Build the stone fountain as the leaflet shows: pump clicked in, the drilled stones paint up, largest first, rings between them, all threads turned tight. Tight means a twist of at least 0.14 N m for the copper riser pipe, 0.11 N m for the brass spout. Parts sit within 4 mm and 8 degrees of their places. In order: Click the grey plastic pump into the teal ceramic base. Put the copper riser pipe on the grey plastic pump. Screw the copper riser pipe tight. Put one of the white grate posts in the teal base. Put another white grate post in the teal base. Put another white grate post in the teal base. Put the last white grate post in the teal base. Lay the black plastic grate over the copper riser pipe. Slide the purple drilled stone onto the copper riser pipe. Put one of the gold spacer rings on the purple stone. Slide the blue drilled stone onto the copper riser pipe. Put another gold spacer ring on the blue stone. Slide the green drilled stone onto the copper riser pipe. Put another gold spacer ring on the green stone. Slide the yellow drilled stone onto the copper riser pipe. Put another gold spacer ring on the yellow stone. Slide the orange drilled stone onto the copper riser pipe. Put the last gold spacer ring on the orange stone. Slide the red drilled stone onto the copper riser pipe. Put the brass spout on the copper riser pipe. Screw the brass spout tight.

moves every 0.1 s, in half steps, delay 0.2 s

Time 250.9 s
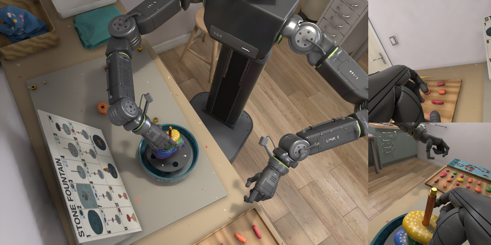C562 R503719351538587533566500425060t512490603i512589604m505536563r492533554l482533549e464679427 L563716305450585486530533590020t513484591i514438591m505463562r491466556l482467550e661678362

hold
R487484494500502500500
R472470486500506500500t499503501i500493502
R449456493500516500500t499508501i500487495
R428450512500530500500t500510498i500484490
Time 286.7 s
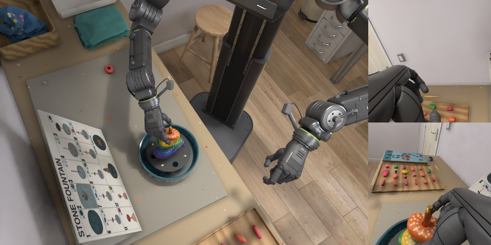C562 R503712352550587497494500400037t513505605i513573606m506537562r492534554l482533550e479678451 L563670305450585486530533590020t513484591i514438591m505463562r491466556l482467550e661631362

Ri500501500
Rt500497500i500505500
Rt500491500i500510500
Rt500487499i500513498
Rt500488499i500510498m500500501
hold
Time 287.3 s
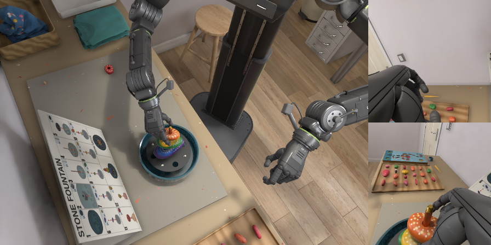C562 R503712352550587497494500400047t513499605i512581606m506537562r492534555l482533550e479678451 L563670305450585486530533590020t513484591i514438591m505463562r491466556l482467550e661631362

hold
hold
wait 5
R483488504
R467476505t500507501i500493501
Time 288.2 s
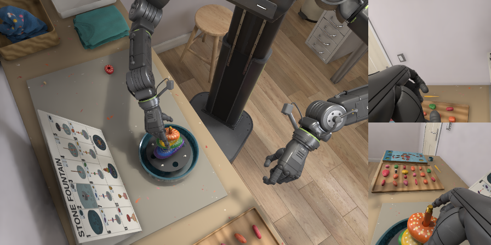C562 R503712352550587497494500400061t513490603i512589604m506537563r492534555l482533550e479678451 L563670305450585486530533590020t513484591i514438591m505463562r491466556l482467550e661631362

R446468512t500510499i500487495
R432472521498500502500t500513494i500484489
R432500537t500513487i500488487
R436534551t500510488i501490492
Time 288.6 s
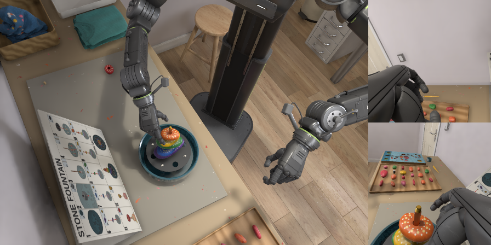C562 R495708353549587497494500400039t513503601i513572597m506537563r492534555l482533550e476676452 L563670305450585486530533590020t513484591i514438591m505463562r491466556l482467550e661631362

R444572569498498500500t500510492i500497497
R450596584500496498500i500496499
R458610595501496496500i500497500
R465614604501494494500t500501500i500498500
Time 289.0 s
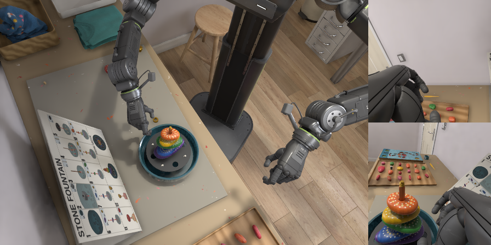C562 R486719364550587497495499400024t513514590i513565591m506537563r492534555l482533550e474677461 L563670305450585486530533590020t513484591i514438591m505463562r491466556l482467550e661631362

R472614609t500504500i500495499m500500498r500500499l500500499
R476612612501496494500t500501500i500499500m499500500r500500501l501500500
R491612604t500502499i500496499m500500499r499500500
R504608587t501499500i500501501m500500501r500500501l500500501
